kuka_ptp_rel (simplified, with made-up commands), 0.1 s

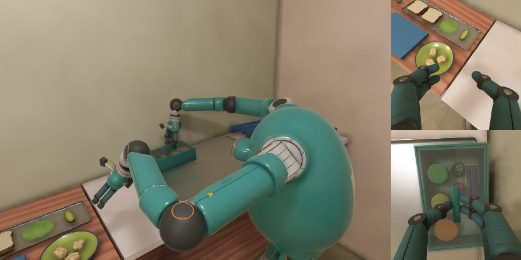R joints 78 54 -58 64 -93 81 -122, 616 -283 106, 17 16 -97, 82 -56 5, 11, tips 0 -14 145, 12 14 147, -12 14 147. L joints 56 79 -37 114 -117 71 -41, 545 329 197, 64 -1 -77, -1 -100 1, 60, tips 0 39 146, 12 -39 147, -12 -38 147. Torso joints 486. Base. Camera -18 896 689, 35 -87 -35, -93 -35 -6

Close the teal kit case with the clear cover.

R: GRIP(16.2)
R: SET_thumb({thumb_x 0.0, thumb_y -1.4, thumb_z 0.2})
R: SET_index({index_x 0.0, index_y 1.8, index_z 0.2})
R: SET_middle({middle_x 0.0, middle_y 1.8, middle_z 0.2})
L: GRIP(60.8)
